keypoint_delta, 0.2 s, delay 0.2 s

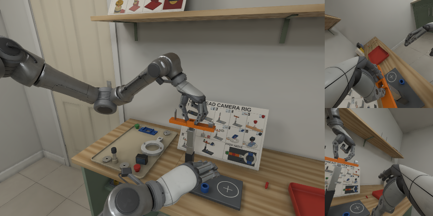R 91 400 417, 49 66 57, 76 -64 10, 104, tips 9 -10 133, 25 112 135, 6 113 135, -11 113 131. L 114 317 646, 1 100 1, -90 0 44, 24, tips 15 -30 134, 26 -70 136, 7 -70 135, -11 -46 60. Base. Camera 624, 0 38 92, 100 1 0

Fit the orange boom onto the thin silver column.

R500500500t500500500i500500500m500500500r500500500 L500503499513500494486500507t498467487i497518494m499514495r500501501 B500500500
